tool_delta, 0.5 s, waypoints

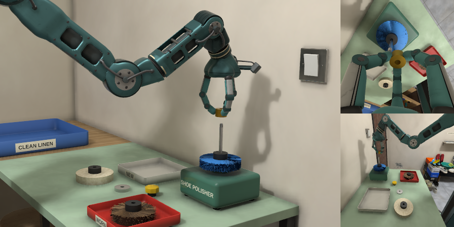R 144 218 1321, 0 100 -1, -66 -1 -75, 24, tips 0 -20 151, 18 11 151, -17 10 151. Base. Camera 479, 0 17 99, 100 -1 0

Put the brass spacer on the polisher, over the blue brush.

R491483516501499496485t500523486i470482479m530483479 B500500500
